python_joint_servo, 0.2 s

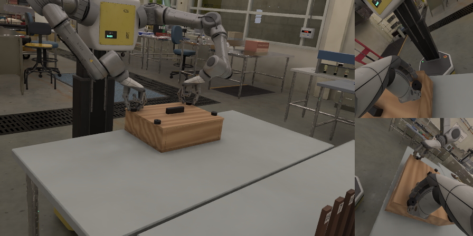R joints 83 62 -123 104 -21 10 93, 542 -165 124, -1 2 -100, 27 96 2, 22, tips 15 32 134, 26 69 136, 7 71 135, -11 44 66. L joints 83 43 -116 70 -33 71 46, 560 160 125, -3 -1 -100, 86 51 -3, 35, tips 14 -25 134, 26 -76 135, 6 -76 135, -11 -44 71. Torso joints 796. Base. Camera 1680 -980 529, -69 66 -30, 67 74 10
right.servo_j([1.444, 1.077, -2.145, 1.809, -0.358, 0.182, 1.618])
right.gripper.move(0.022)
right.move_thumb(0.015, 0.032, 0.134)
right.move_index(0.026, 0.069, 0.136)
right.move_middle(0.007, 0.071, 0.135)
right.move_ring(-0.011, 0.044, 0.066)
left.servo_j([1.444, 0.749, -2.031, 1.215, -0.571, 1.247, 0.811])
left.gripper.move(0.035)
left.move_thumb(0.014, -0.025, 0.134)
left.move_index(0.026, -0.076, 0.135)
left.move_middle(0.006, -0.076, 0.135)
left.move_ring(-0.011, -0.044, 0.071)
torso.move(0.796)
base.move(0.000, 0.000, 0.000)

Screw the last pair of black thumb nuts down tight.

right.servo_j([1.489, 1.079, -2.252, 2.011, -0.220, -0.313, 1.855])
right.gripper.move(0.007)
right.move_thumb(0.015, 0.037, 0.133)
right.move_index(0.026, 0.068, 0.135)
right.move_middle(0.007, 0.068, 0.134)
left.servo_j([1.443, 0.747, -2.031, 1.212, -0.571, 1.248, 0.810])
left.move_middle(0.007, -0.077, 0.136)
